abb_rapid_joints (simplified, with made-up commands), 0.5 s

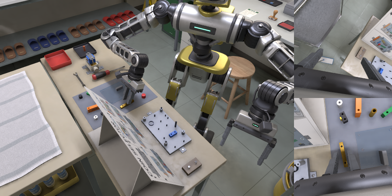R joints 49 51 -62 125 -138 98 84, 421 -222 37, 37 -16 -91, -38 -93 0, 26. L joints 69 55 -52 97 -114 87 28, 552 299 181, 47 -5 -88, -11 -99 0, 110. Torso joints 365. Base. Camera 1008 202 803, -61 -33 -73, -47 88 0
T_ROB_R: MoveAbsJ [48.8,50.8,-61.8,124.6,-137.8,97.5,84.0], v10, fine, tool0;
T_ROB_R: g_MoveTo 25.9;
T_ROB_L: MoveAbsJ [69.3,54.7,-52.2,97.3,-113.5,87.0,28.4], v10, fine, tool0;
T_ROB_L: g_MoveTo 110.0;
Set_torso [364.6];
Set_base [0.0,0.0,0.0];

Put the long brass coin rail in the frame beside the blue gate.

T_ROB_R: MoveAbsJ [46.7,50.6,-63.2,123.3,-140.5,94.9,84.1], v40, fine, tool0;
Set_base [-0.1,0.1,0.0];
